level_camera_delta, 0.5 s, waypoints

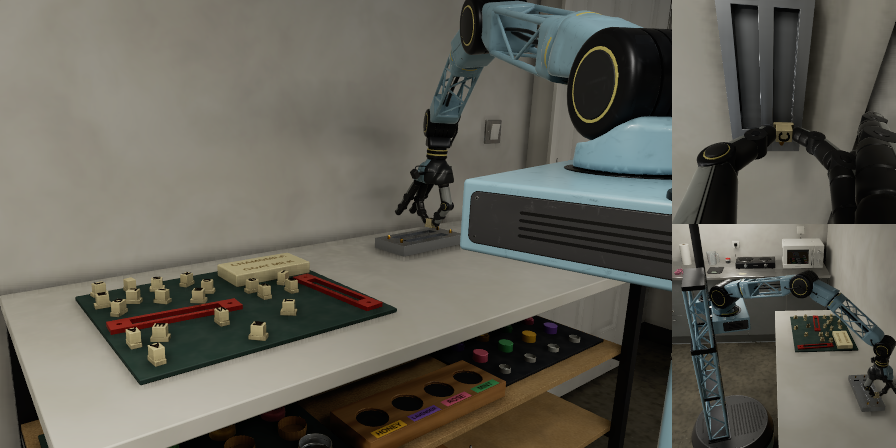R 290 320 1584, -3 100 4, -61 -5 79, 18, tips 0 -22 176, 30 107 171, 0 19 178, -30 105 172. Base. Camera 395, 0 21 98, 100 -2 0

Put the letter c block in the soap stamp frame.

R500506500500500499485t500506498i500505497m500492497r500506495 B500500499
